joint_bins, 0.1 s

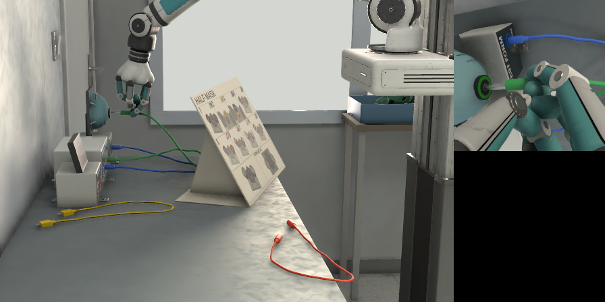R joints 25 61 63 0 44 -140, 732 -309 155, 19 -9 -98, -41 90 -16, 20, tips 0 31 90, 11 -6 148, 5 12 148, 8 -5 125, 18 3 106. Torso joints 850. Base. Camera 616 1827 515, -8 -97 -22, -100 8 1

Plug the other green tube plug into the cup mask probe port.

128 130 124 128 130 128 30 128 128 128 128 128 128 128 128 128 128 128 128 128 128 128 128 128 128 128
